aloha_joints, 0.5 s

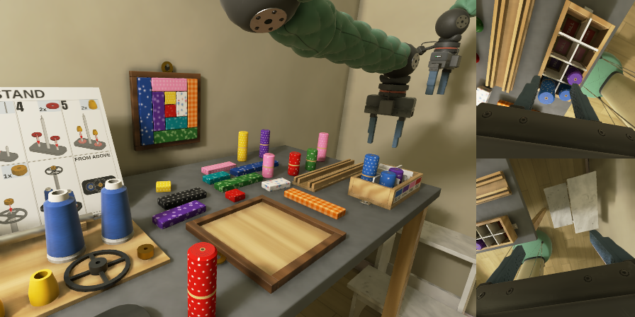R joints -40 126 2 127 89 -40 51, 545 -456 287, 0 0 -100, 0 -100 0, 110. L joints 64 20 -97 111 61 -83 15, 547 -110 155, 0 -2 -100, -98 -19 0, 52. Torso joints 912. Base. Camera 232 692 317, 72 -63 -29, -65 -76 5
[1.125, 0.354, -1.696, 1.941, 1.063, -1.447, 0.256, 0.47, -0.696, 2.202, 0.039, 2.210, 1.555, -0.696, 0.896, 1.00, 0.912, 0.000, 0.000, 0.000]

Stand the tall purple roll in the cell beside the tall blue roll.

[1.171, 0.362, -1.629, 1.736, 1.154, -1.359, 0.037, 0.47, -0.693, 2.201, 0.037, 2.212, 1.555, -0.696, 0.896, 1.00, 0.912, 0.000, 0.000, 0.000]
